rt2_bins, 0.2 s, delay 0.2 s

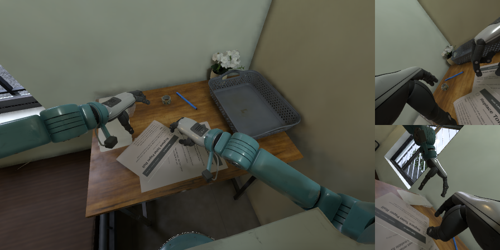R 457 -64 89, 42 33 -84, 72 44 53, 18, tips 15 24 125, 15 70 126, 7 43 74. L 540 46 130, 23 -28 -93, -73 59 -35, 96, tips 15 8 124, 21 -102 125, 4 -103 125. Camera 161 -19 550, 58 -15 -80, -26 -97 0

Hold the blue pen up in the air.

0 128 128 128 128 128 128 66 128 124 127 128 131 127 128 128 128 128 128 128 128 128 128 0 128 128 128 128 128 128 128 128 128
